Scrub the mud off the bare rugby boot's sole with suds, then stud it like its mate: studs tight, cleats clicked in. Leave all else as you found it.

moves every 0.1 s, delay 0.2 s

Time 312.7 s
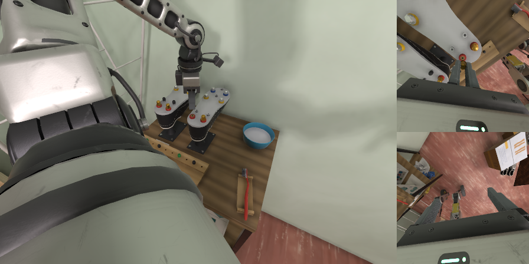C544 R606571216500600500552500415110e581486155 L495583365500600500505500400012e444489332 E558544

L500508500
L499515501
L499516501
L500514500
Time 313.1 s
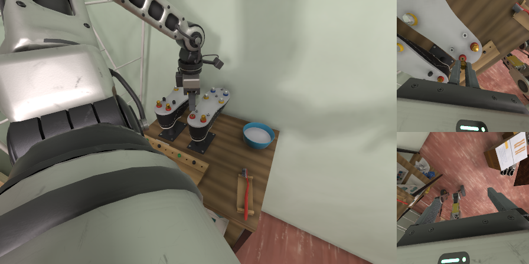C544 R606571216500600500552500415110e581486155 L495587365500600500505500400012e445491333 E558544

L500510499
L500506500
L500503500
hold
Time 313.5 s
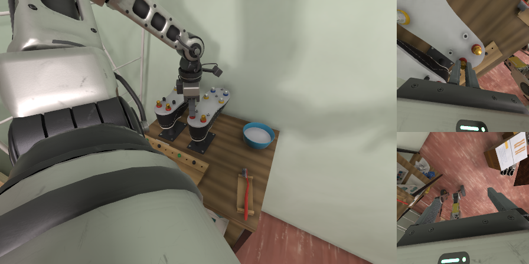C544 R606571216500600500552500415110e581486155 L495591365500600500505500400012e446492335 E558544

L500501500
hold
hold
L500501500500522500500
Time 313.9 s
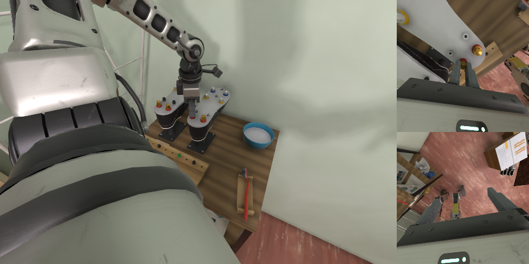C544 R606571216500600500552500415110e581486155 L495591365500600500505500400012e446493335 E558544

L500501500500544500500
L500501500500551500500
L500501500500551500500
L500501500500552500500
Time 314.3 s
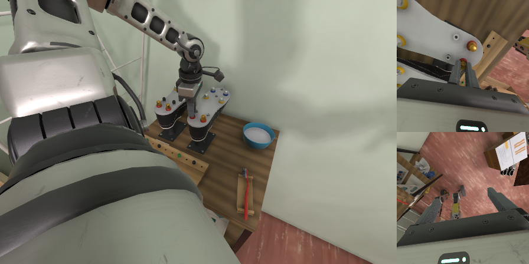C544 R606571216500600500552500415110e581486155 L495591366500600500447500415012e442497336 E558544

L500501500501552500500
L500501499501552500500
L500501499500552500500
L499501499500551500500
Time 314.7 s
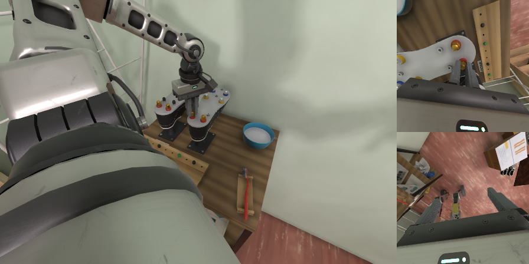C544 R606571216500600500552500415110e581486155 L495591366500600500402500479012e439502337 E558544

L499501499500551500500
L499501499500552501500
L499501499500552501500
L499501499500551500500
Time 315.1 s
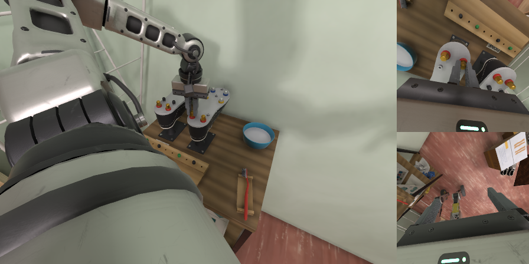C544 R606571216500600500552500415110e581486155 L495591366500600500411500545012e436506337 E558544

L499501499500551500500
L499501499500552501500
L499501500500552501500
L498501500500551500500
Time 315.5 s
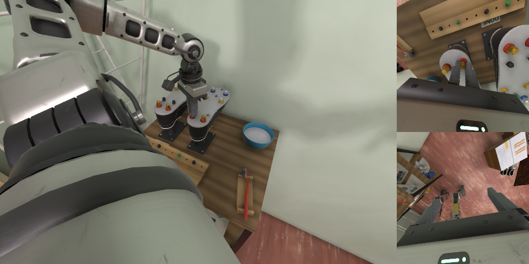C544 R606571216500600500552500415110e581486155 L495591365500600500469500595012e434509338 E558544

L498501500500551500500
L498500500500552501500
L499500500500552501500
L499500500500551501500
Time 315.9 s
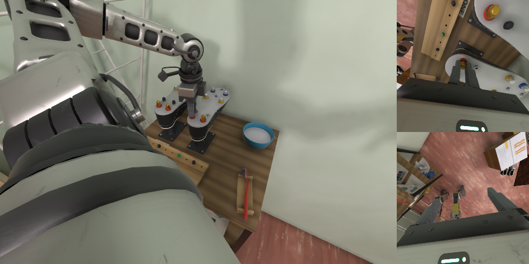C544 R606571216500600500552500415110e581486155 L495591365501600500554500584012e433511338 E558544

L499500500500551500500
L499500501501552500500
L499500501501552500500
L499500501500551500500
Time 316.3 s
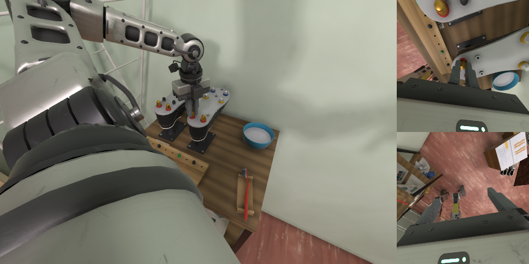C544 R606571216500600500552500415110e581486155 L495591365500600500598500522012e432513338 E558544

L499500501500551500500
L499500501501552500500
L499500501501548500500
L500500501500530500500
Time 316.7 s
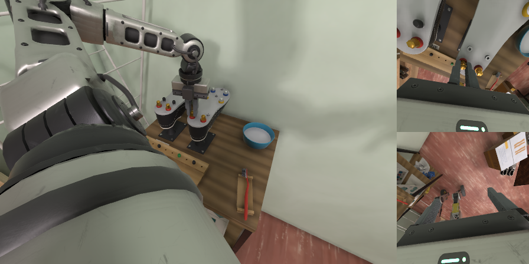C544 R606571216500600500552500415110e581486155 L495592365500600500585500447012e432514338 E558544

L500500500500511500510
L500500500500502500508
hold
L501500500500499500500
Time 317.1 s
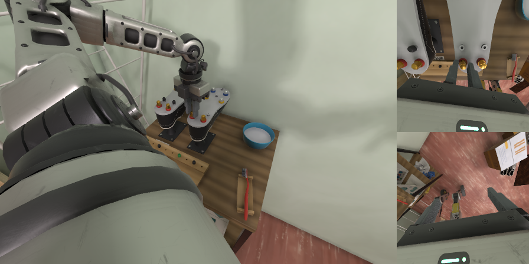C544 R606571216500600500552500415110e581486155 L495592365500600500574500433020e432514338 E558544

hold
hold
hold
L500500500500478500500
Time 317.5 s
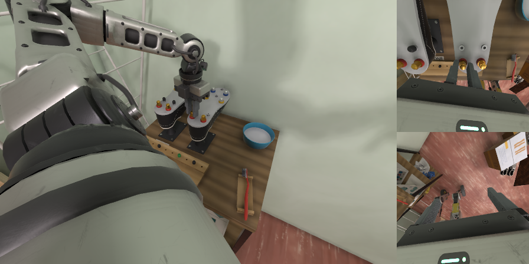C544 R606571216500600500552500415110e581486155 L495592365500600500575500433020e432514338 E558544

L500500500500455500500
L500500500500448500500
L500500500500448500500
L500500500500447500500
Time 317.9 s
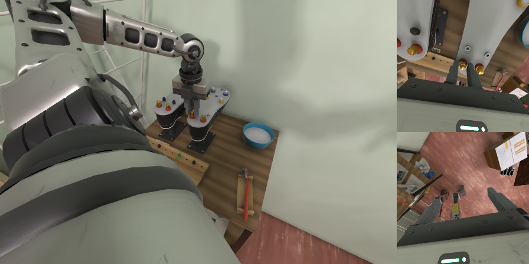C544 R606571216500600500552500415110e581486155 L495592365500600500598500480020e432514338 E558544

L500500500500447500500
L500500500500447500500
L500500500500447500500
L500500500500447500500
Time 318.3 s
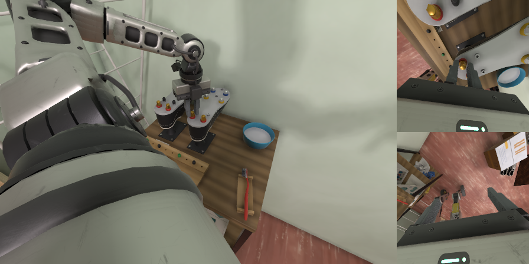C544 R606571216500600500552500415110e581486155 L495592365500600500582500557020e433512338 E558544

L500500500500447500500
L500500500500447500500
L500500500500447500500
L500500500500447500500
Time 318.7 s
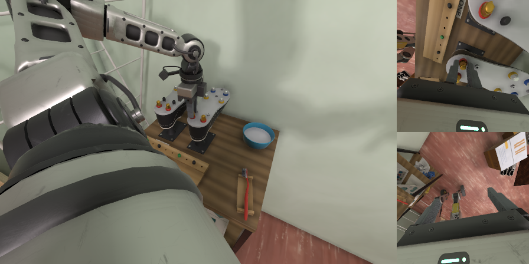C544 R606571216500600500552500415110e581486155 L495592365500600500506500600020e434511338 E558544

L500500500500447500500
L500500500500447500500
L500500500500447500500
L500500500500447500500
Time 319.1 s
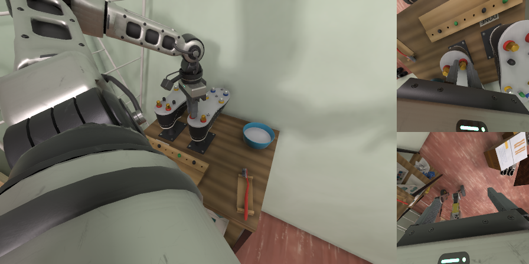C544 R606571216500600500552500415110e581486155 L495592365500600500440500580020e435509338 E558544

L500500500500447500500
L500500500500447500500
L500500500500447500500
L500499500500447500500
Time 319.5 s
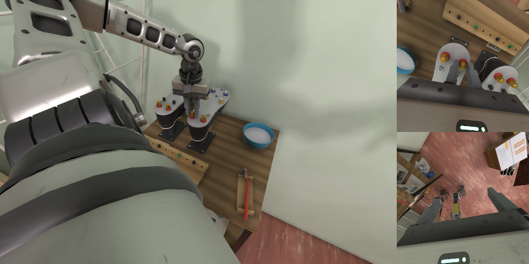C544 R606571216500600500552500415110e581486155 L495592365500600500400500502020e436505337 E558544

L500500500500447500500
L500500500500447500500
L500500500500447500500e510486498
L500500500500447500500
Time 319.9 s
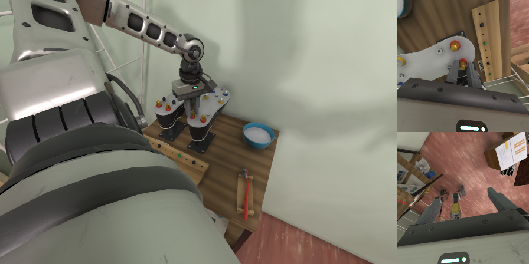C544 R606571216500600500552500415110e581486155 L495592365500600500423500436020e439501337 E558544

L500500500500451500500
L500500500500470500500
L500500500500490500500
hold
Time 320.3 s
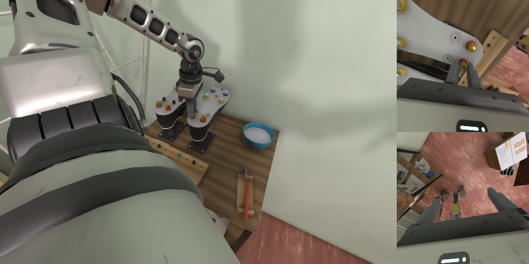C544 R606571216500600500552500415110e581486155 L495592365500600500479500402020e443496336 E558544

L500500500500500500480
hold
hold
hold
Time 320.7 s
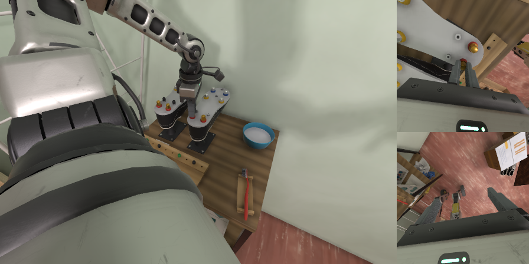C544 R606571216500600500552500415110e581486155 L495592365500600500479500402012e443496336 E558544

hold
hold
L500500500500522500500
L500500500500544500500
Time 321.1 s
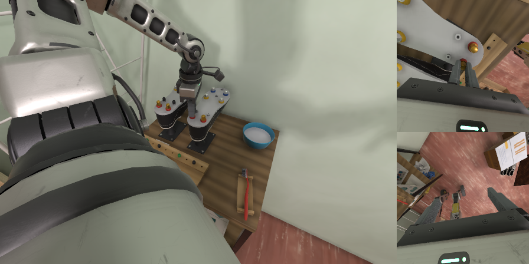C544 R606571216500600500552500415110e581486155 L495592365500600500479500402012e443496336 E558544

L500500500500552500500
L500500500500553500500
L500500500500553500500
L500500500500552500500
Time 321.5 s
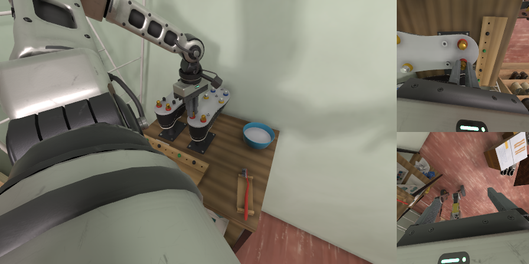C544 R606571216500600500552500415110e581486155 L495592365500600500419500441012e439501337 E558544

L500500500500552500500
L500500500500553500500
L500500500500553500500
L500500500500553500500
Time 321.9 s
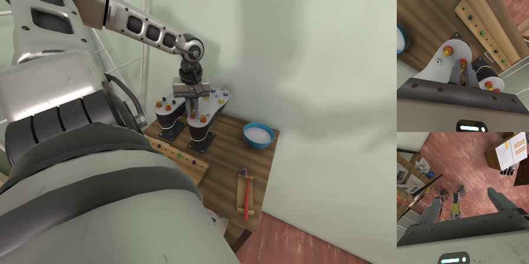C544 R606571216500600500552500415110e581486155 L495592365500600500404500526012e436505337 E558544

L500500500501553500500
L500500500501552500500
L500500500500552500500
L500500500500553500500
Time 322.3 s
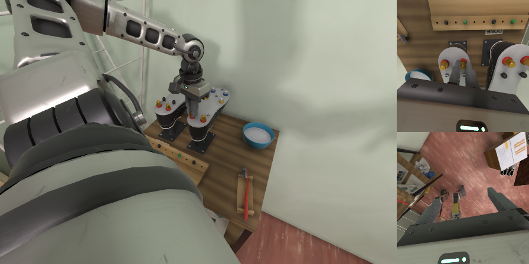C544 R606571216500600500552500415110e581486155 L495592365500600500451500587012e435508338 E558544

L500500500500553500500
L500499500500553500500
L500499500500553500500
L500499500500552500500
